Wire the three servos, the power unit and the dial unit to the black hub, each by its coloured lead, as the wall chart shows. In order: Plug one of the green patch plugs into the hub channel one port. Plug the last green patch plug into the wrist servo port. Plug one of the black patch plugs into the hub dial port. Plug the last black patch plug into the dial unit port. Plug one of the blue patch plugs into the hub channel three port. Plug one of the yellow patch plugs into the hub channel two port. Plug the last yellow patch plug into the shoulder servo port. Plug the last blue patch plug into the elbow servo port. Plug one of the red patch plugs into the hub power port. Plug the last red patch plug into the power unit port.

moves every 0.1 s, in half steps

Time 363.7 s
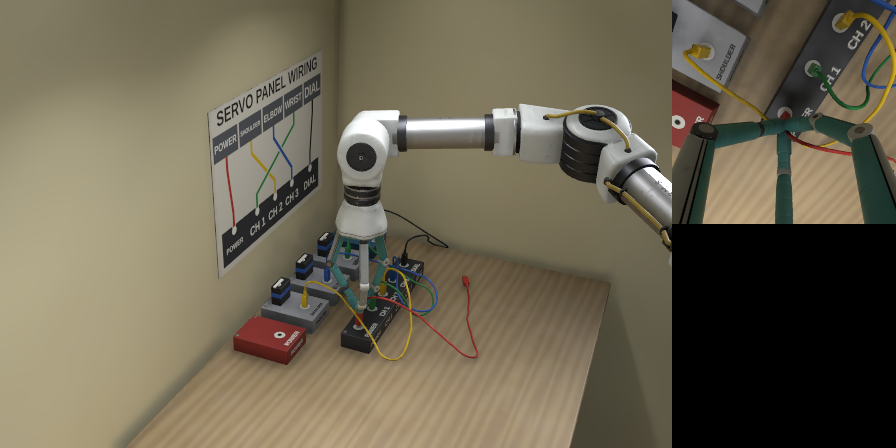C527 R509685538500600500591500459000t500496698i505503698m494504698e599607533

hold
hold
R502508499
R502510499
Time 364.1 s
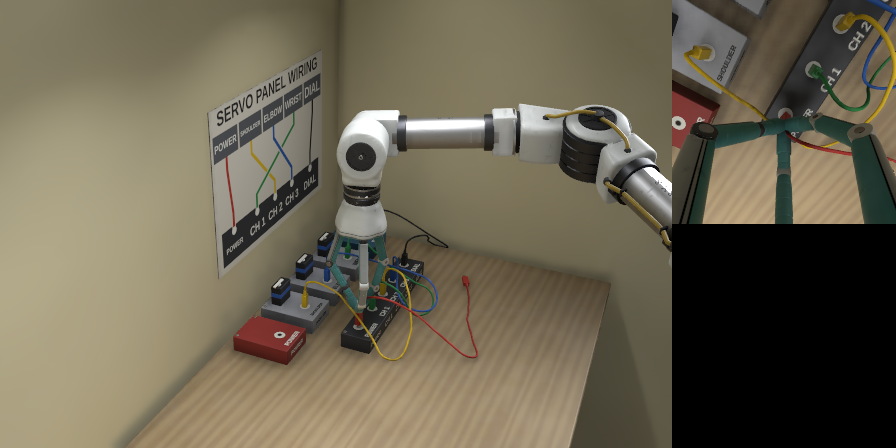C527 R509685539500600500591500459000t500496698i505503698m494504698e599607533

R503514498
R503516498e497516502
hold
hold
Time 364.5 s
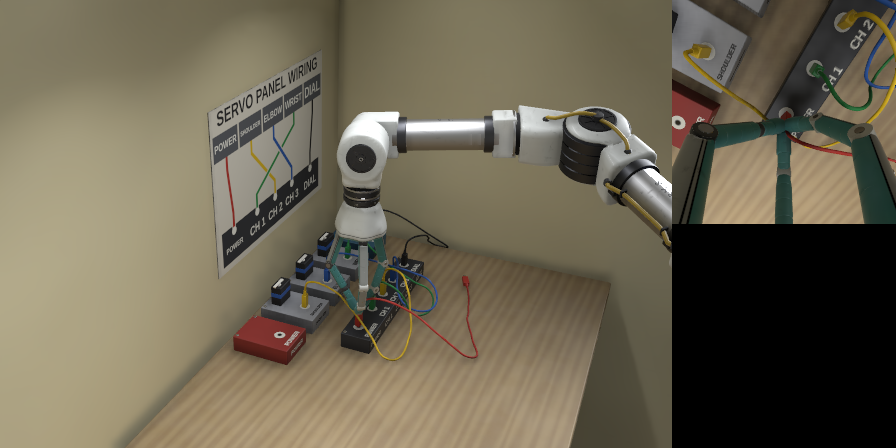C527 R509685538499600500591501459000t500496698i505503698m493504698e599608534

Rt500500501i497498500m505497500
Ri495496500m507496500
Ri493495499
Rt500502500i491495498m509497499
